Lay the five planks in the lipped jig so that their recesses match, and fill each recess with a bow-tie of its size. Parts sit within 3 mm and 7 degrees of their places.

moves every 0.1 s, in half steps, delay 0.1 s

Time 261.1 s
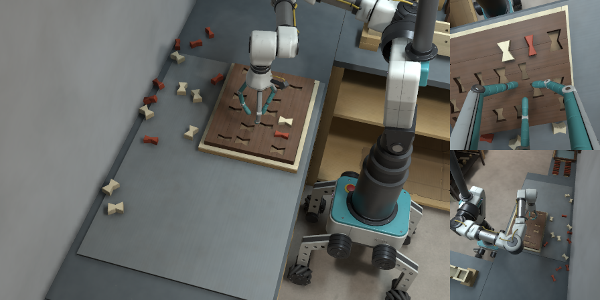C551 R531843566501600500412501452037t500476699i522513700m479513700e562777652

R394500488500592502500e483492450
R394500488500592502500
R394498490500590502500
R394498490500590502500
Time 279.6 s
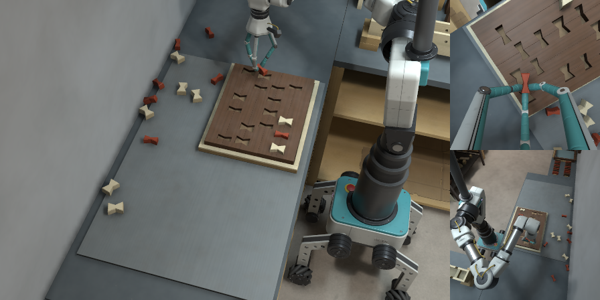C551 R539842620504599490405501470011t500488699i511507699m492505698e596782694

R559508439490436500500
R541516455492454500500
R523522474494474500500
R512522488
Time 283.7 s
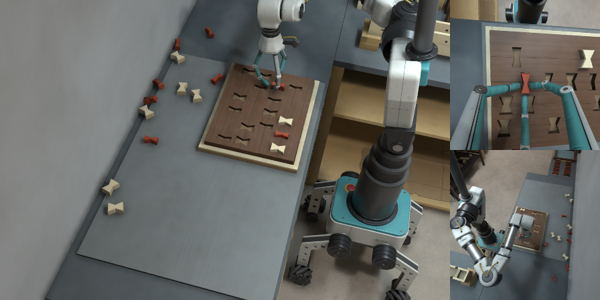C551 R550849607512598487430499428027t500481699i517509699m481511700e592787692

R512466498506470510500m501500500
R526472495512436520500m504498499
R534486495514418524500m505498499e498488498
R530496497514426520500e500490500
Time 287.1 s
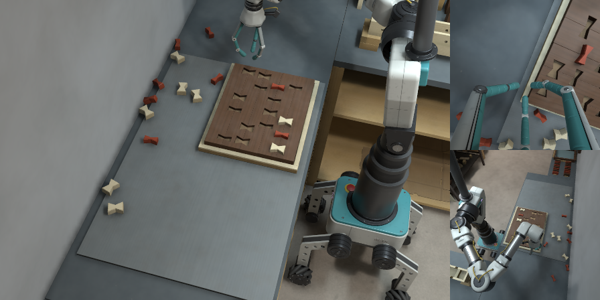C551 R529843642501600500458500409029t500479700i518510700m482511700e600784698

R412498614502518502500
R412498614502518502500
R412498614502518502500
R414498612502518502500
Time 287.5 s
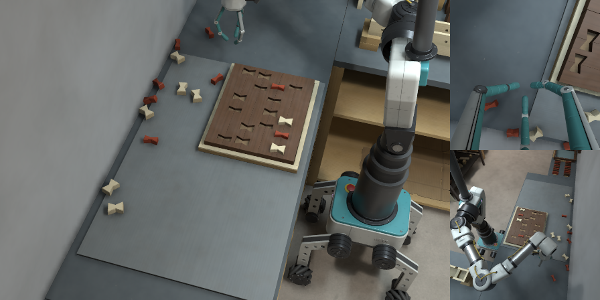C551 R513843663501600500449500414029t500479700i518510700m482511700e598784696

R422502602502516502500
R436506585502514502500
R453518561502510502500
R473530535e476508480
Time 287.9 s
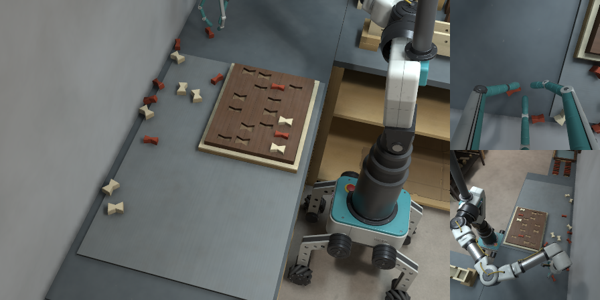C551 R499844681501600499440500420029t500479700i518510700m482511700e590784690

R488538514
R496540504
R500534498
R502524498
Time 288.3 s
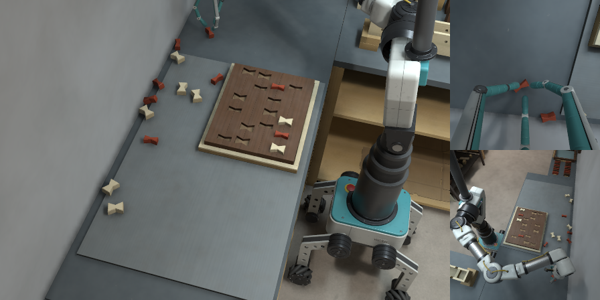C551 R496850686501600500438500421029t500479700i518510700m482511700e588786688

R502510496
hold
hold
hold
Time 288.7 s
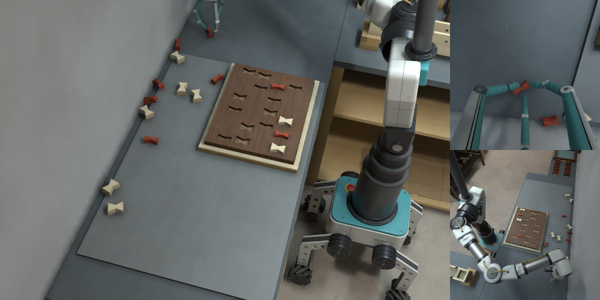C551 R495853686500600500438500421029t500479700i518510700m482511700e588788688

hold
R502498498
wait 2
R502498498
R502500498
R504508500
R504518500
R504526500
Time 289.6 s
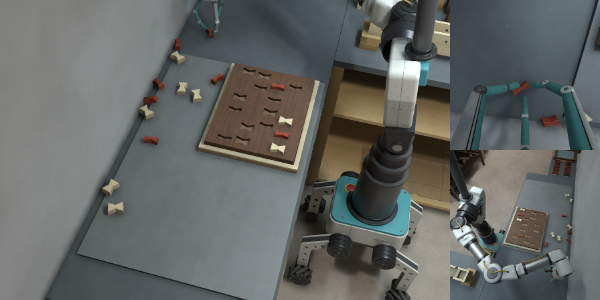C551 R495854686500600500438500421029t500479700i518510700m482511700e588788688

R502530498t500504500i497499500m502498500
R502524498t500506500i496498500m504497500
R502516498t500506500i496497500m504497500
Rt500506500i496497500m505498500
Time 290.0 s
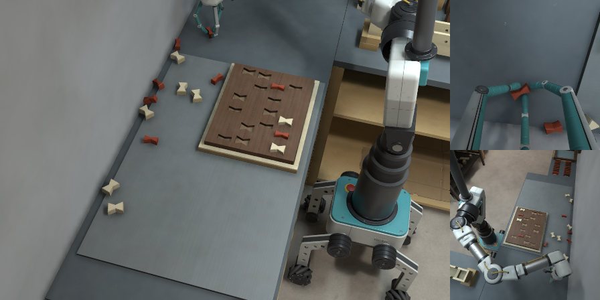C551 R496859687500600500438500421023t500483700i516509700m484509700e588790688

Rt500506500i496497500m505498500
Rt500506500i495498500m505498500
Rt500503499i496498499m503498499
Rt500507496i491495496m508494496
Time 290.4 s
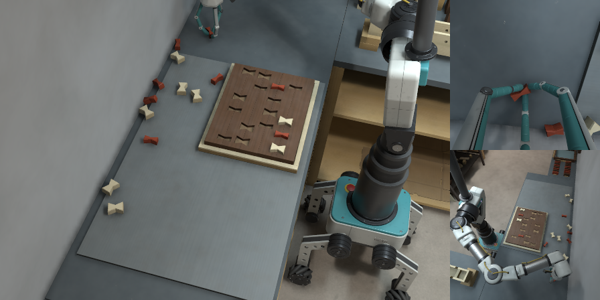C551 R496860687500600500438500421014t500489701i512507700m488508700e588791689

Rt500511495i486492494m514491494
R502492498m514491494
R502482498
R502460498
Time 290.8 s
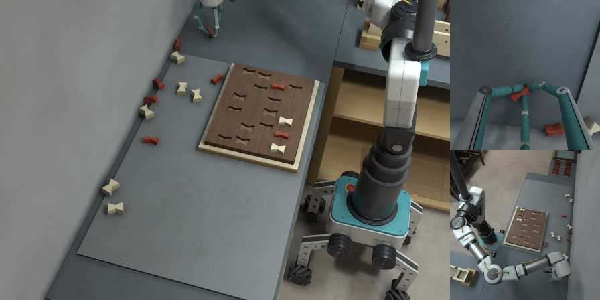C551 R496860687500600500438500421012t500489699i511507699m489507699e588791689

R502440496
R504422494e496464496
R508416486500498500500
R519428468500492500500
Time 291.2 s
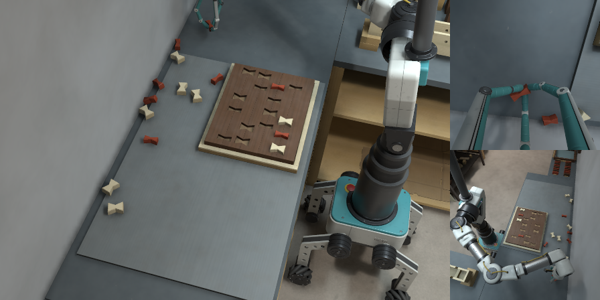C551 R496848686500600500438500421012t500489699i511507699m489507699e588785689

R533446445500486500500
R550470417500478500500
R564484395500472500500
R574496379500468500500e530504523
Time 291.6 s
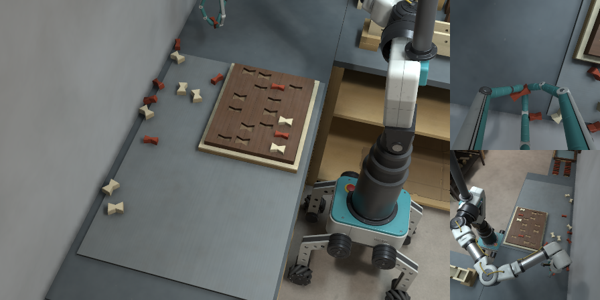C551 R503841674499600500448500415012t500489699i511507699m489507699e593784692

R578498372500466498500
R577498370500466498500
R577498370500466498500
R578500372498466498500
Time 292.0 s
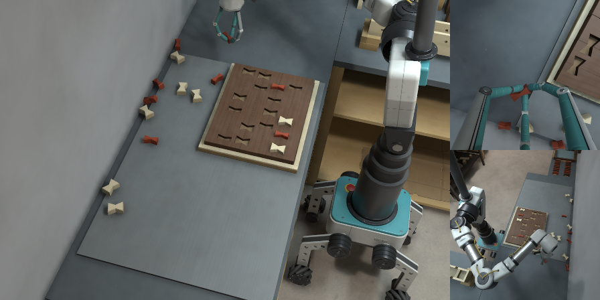C551 R515841655499600501464501407012t500489699i511507699m489507699e596784695

R579498370498466498500e494500496
R580498372498466498500e486498490
R577498370500464498500e478496484
R578498372500466498500e472498479
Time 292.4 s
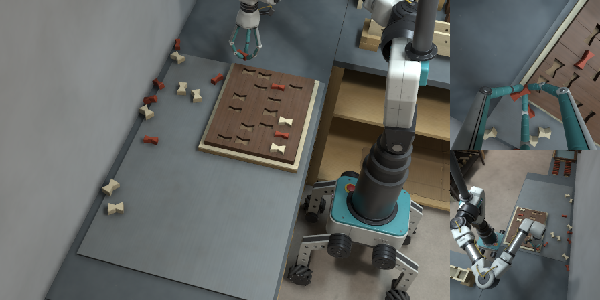C551 R528842633500600501484501401012t500489699i511507699m489507699e595784694

R577498370500466498500e463500473
R577498370498466498500e457498465
R576500373498466498500
R572500379498468498500
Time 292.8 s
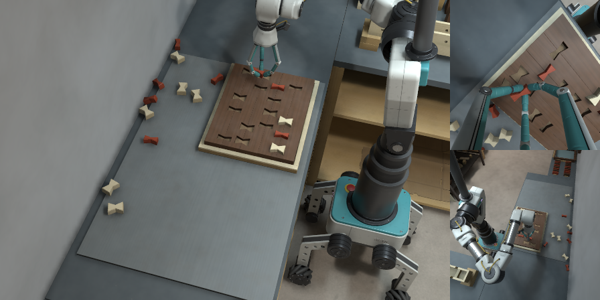C551 R543842608500600501507501400012t500489699i511507699m489507699e586782687

R566502391500470500500
R552508415500476500500t500510497i487491495m514491494
R537516441500484500500
R521522468498492498500
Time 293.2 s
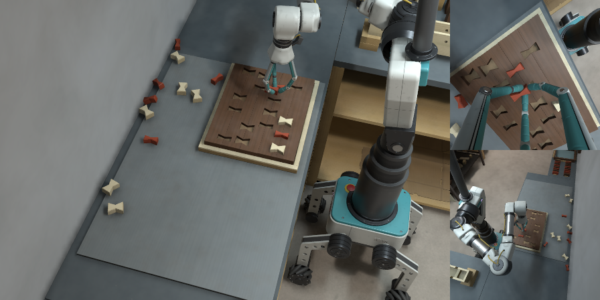C551 R552843593499600501522501402012t500489699i511506699m489507699e579782680

R510524486
R504518496
R502512498
hold
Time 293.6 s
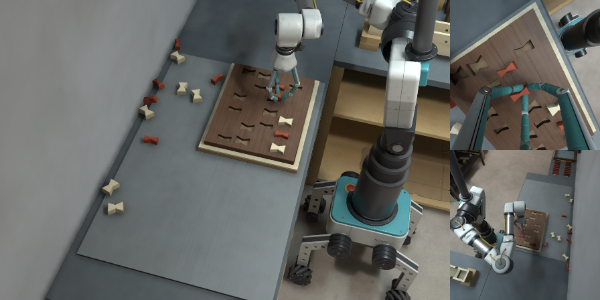C551 R554847591500600500524500403012t500489699i511506699m489507699e577785678

R500500498
hold
hold
hold
hold
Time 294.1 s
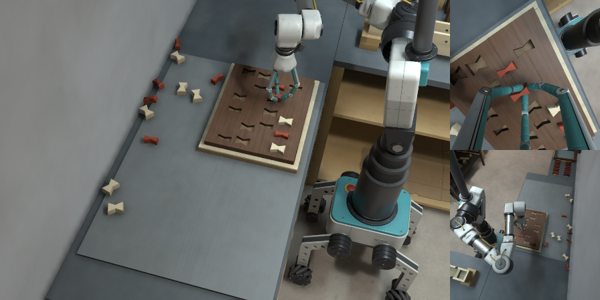C551 R554847591500600500524500403012t500489699i511506699m489507699e578785678

hold
R502498498
R502500500500500502500i487493494
R502504500
R502508500
R502510498
R500508498
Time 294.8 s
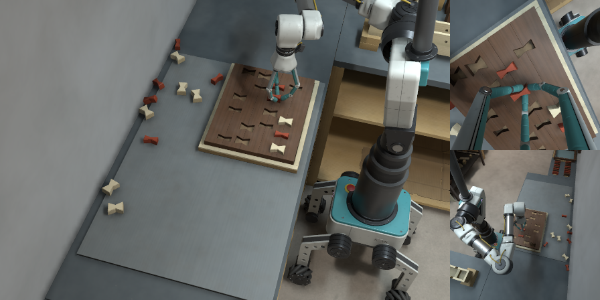C551 R554848591500600500524500403012t500489699i511506699m489507699e578786678

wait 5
Rt500505499i493496498m507495498
Rt500499500i500500501m500500501
Ri501500500m499500500
Rt500499500i501501500m499501500
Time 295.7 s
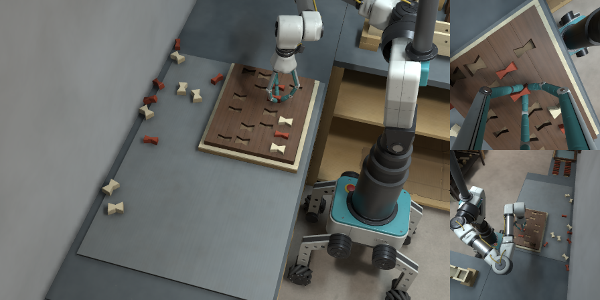C551 R554849591499600500524500403013t500488700i512506699m488507700e578787678

R502500498t500498500i501501499m498501499
Rt500497500i502501500
Rt500494500i504503500m496502500
Ri503502500m497501500
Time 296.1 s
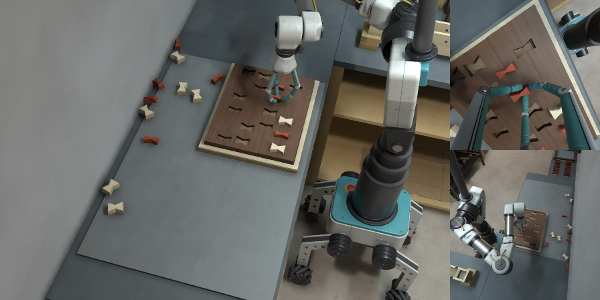C551 R554849591500600500524500403018t500486700i514508699m486508699e578787678

hold
hold
R502494498
R502490498
R500482498500502500500
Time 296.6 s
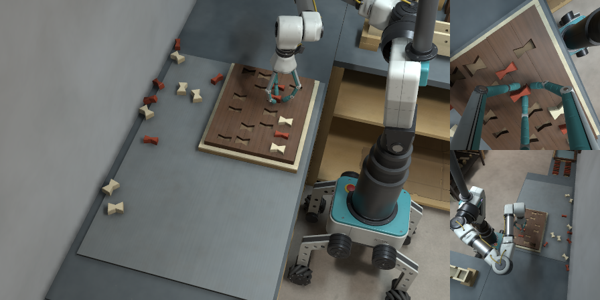C551 R554849591500600500524500403025t500481700i517510699m483509699e578787678

R500474498500506500500
R496472502500528500500
R490478508500562500500e508480508
R486490512500580500500e510484510
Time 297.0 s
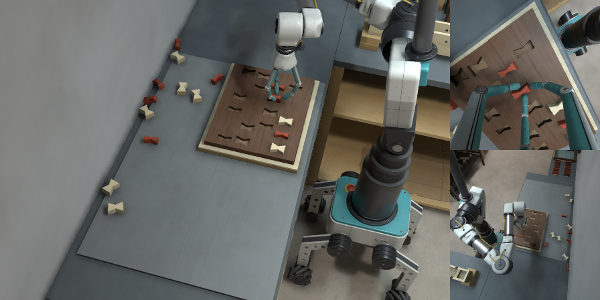C551 R553846591499600500519500402025t500481700i517510699m483509699e578785678

R486498512500572500500
R492508506500546500500
R496520502500522500500
R500532498i500500501
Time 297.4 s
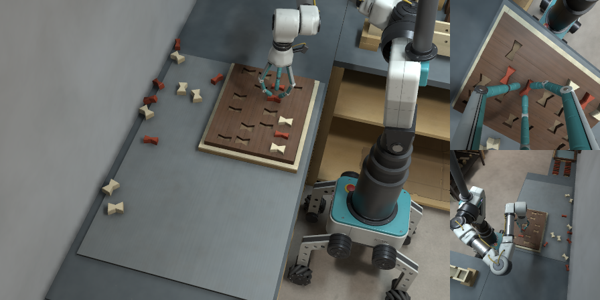C551 R551845594500600500476500403025t500481700i517509699m484509699e579783680

R502544500
R502548500m498501502
R502544500i501503503
R504544502i503504504m496504504
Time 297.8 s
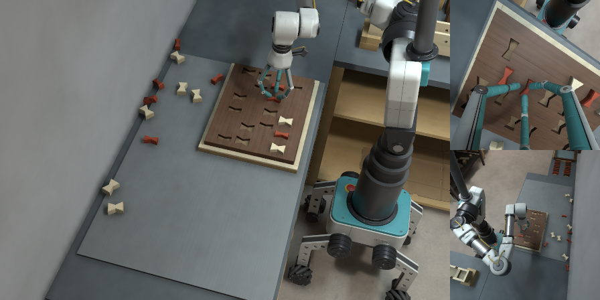C551 R550847593498600499474499403021t500481700i514507696m486507697e580785680

Ri505505506m495505505
Ri507507507m494506506
Ri508508508m492507507
Ri510509509m491507508
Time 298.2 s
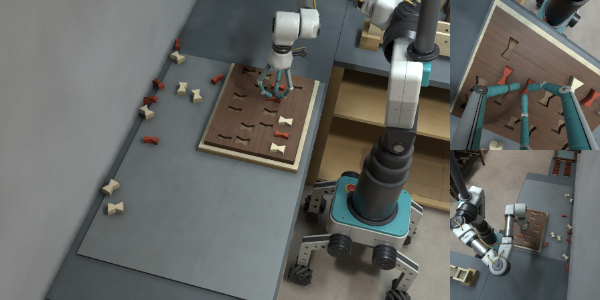C551 R550848593498600499474498403017t500481700i511505695m488506695e580785680

Ri512510509m490508508
Ri514511509m489509508
Ri516511509m488509508
Ri517512509m486510508
Ri519512509m485510508
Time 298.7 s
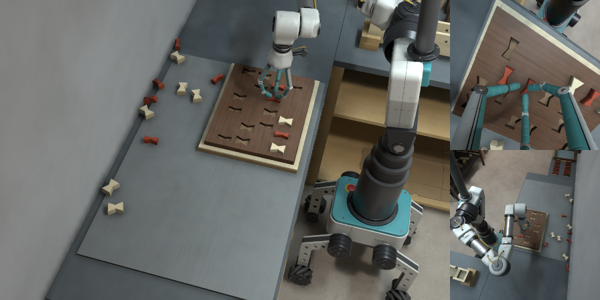C551 R550847593497600499474498403017t500481700i510507697m488507697e580785680

R506542500t500498500i522514509m482511508
R506536500i524514509m480512508
R506524500t500496500i527516508m477513507
R506504498t500496500i530517507m474514507
R500488498502504496500i532516507m472514507
